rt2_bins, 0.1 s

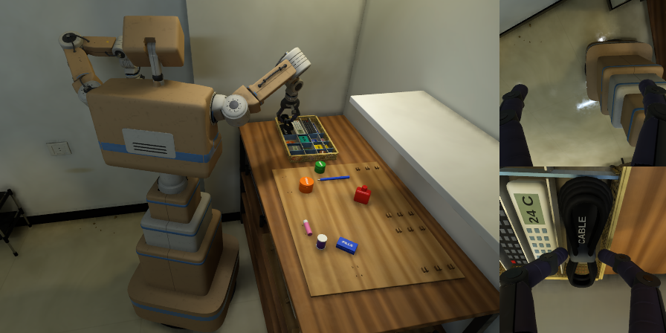R 498 -435 82, 26 8 -96, -31 95 0, 35, tips 0 -26 146, 0 26 147. L 307 271 165, 0 0 -100, 0 -100 0, 126, tips 0 75 146, 0 -74 147. Base. Camera -973 -532 882, 78 15 -60, 20 -98 1

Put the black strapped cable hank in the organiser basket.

0 130 129 125 128 128 128 215 128 128 128 128 128 128 128 128 128 128 128 128 0 128 128 128 128 128 128 128 128 128
